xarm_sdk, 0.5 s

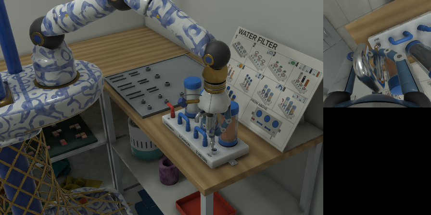R 390 -492 117, 0 5 -100, 76 64 3, 6, tips 0 -10 145, 10 6 146, -11 6 146. Base. Camera -135 -1278 782, 36 77 -52, 89 -45 -6
arm.set_servo_cartesian([389.7, -491.8, 116.8, 178.1, -1.9, 130.2])
arm.set_gripper_position(38)
arm.move_thumb(0.0, -9.6, 145.3)
arm.move_index(10.0, 5.7, 146.4)
arm.move_middle(-11.1, 5.7, 146.5)
base.move(0.0, 0.0, 0.0)

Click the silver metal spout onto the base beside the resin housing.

arm.set_servo_cartesian([394.9, -489.9, 113.0, 176.2, -1.1, 131.2])
arm.set_gripper_position(0)
arm.move_thumb(0.0, -3.5, 142.2)
arm.move_index(-3.0, 1.6, 139.4)
arm.move_middle(2.9, 0.7, 139.5)
